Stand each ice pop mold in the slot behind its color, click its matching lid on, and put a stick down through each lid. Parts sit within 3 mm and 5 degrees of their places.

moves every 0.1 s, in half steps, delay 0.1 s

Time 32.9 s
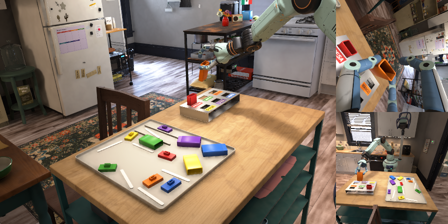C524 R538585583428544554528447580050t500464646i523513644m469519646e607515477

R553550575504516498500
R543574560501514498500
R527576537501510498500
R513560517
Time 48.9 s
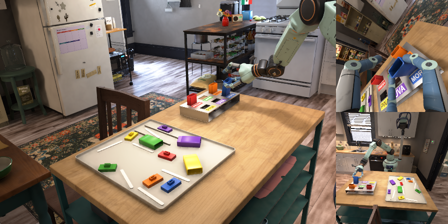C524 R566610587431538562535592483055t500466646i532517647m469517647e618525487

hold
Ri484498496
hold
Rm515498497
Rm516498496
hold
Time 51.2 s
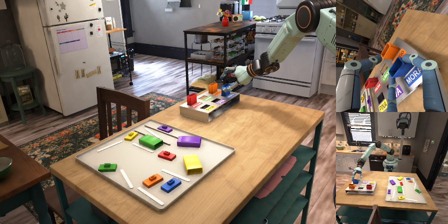C524 R564618592435553555541585466054t500466646i531517647m469518647e617532490

R500504500t500490500i490505496m510502496
Rt500491500i491505497m508503497
Ri492505498m507504498
Ri493505498m506504498
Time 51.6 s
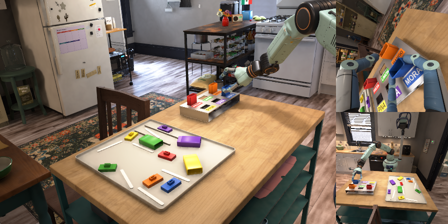C524 R564619592435553555541585466062t500457647i532519645m469519645e617533490

Ri495505499m504504499
Ri496505499m503504499
Ri497505500m502504500
Ri498504500m501504500
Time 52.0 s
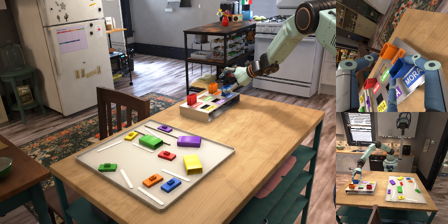C524 R564619592435553555541585466065t500456646i532522645m468521645e617533490

Ri499503501m500503501
Ri500503501m499502501
Rm498502501
Ri500502500m498501501
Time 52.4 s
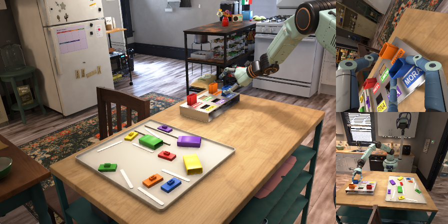C524 R564620592435553555541585465069t500456646i533525646m467524646e617533490

Ri501501500m496499500
Ri504497500m496498500
Ri505496500m497498500
hold
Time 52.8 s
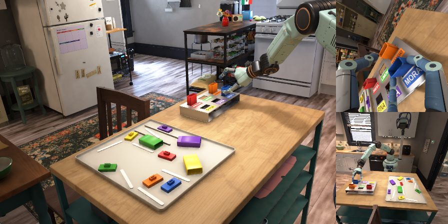C524 R564620592435553555541585465071t500456646i534526646m463524646e617533490

R500496500t500498500i503499500m498500500
R501464494500498500500i502500500
R501424487500494500500
R500394477501484498500
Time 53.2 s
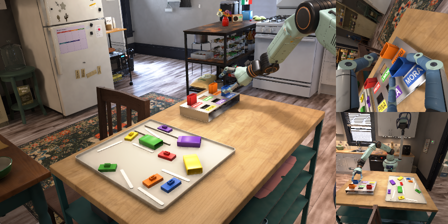C524 R564617591435553554541585466074t500454646i539523646m461523646e617531490

R498384468502472497500
R489396447502464497500
R478418422504460498500
R469452403504454498500
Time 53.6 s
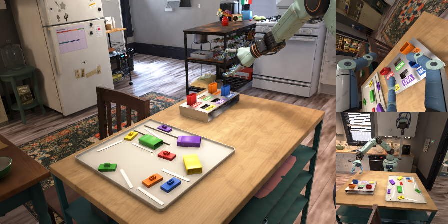C524 R563594583427554543548584475075t500454646i539523646m461523646e620517482

R461484389505448496500
R459510385503446495500
R455520383503442495500
R456524386505440496500
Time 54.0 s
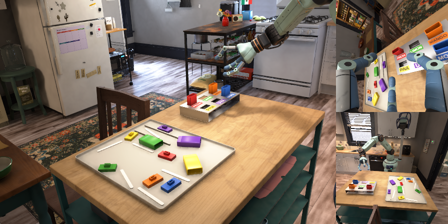C524 R555588560418555517555583497075t500454646i539523646m461523646e619509476

R456524386505438496500
R454526385505438496500
R452526384505436496500
R454524385506436494500
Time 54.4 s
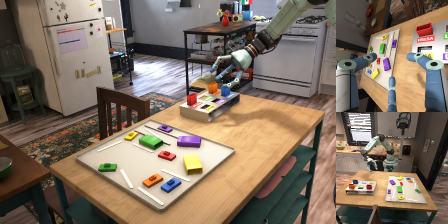C524 R546594534420558484554581525075t500454646i539523646m461523646e614509475

R454524385506434494500
R453524387505436496500
R451526385503438495500
R451524383504438493500
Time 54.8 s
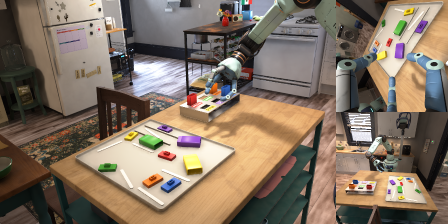C524 R537599509438562453539577550075t500454646i539523646m461523646e604512473

R452524381506440494500
R452524381505444496500
R454522385505448496500
R452526384505450496500
